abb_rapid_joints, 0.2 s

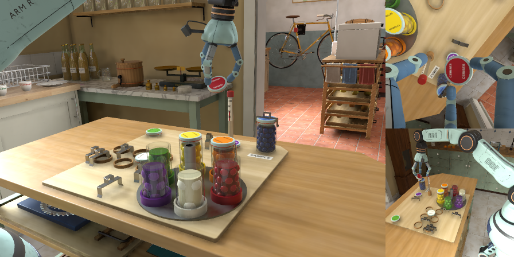R joints 13 46 48 11 82 -20, 643 -99 238, 3 18 -98, 99 10 5, 71, tips 0 -47 147, 33 25 146, -35 23 146. Torso joints 318. Base. Camera -143 -511 366, 81 51 -30, 52 -85 -4
MoveAbsJ [12.9,46.0,48.1,11.3,82.5,-20.2], vmax, fine, tool0;
g_MoveTo 71.0;
Set_thumb [0.0,-47.2,146.7];
Set_index [33.1,25.1,146.2];
Set_middle [-34.5,23.3,146.3];
Set_torso [318.3];
Set_base [0.0,0.0,0.0];

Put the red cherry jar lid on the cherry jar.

MoveAbsJ [12.9,52.8,43.2,13.7,77.2,-17.4], vmax, fine, tool0;
g_MoveTo 72.7;
Set_thumb [0.0,-47.4,146.7];
Set_index [37.3,24.1,146.2];
Set_middle [-38.7,21.8,146.3];
Set_base [0.1,0.0,0.0];
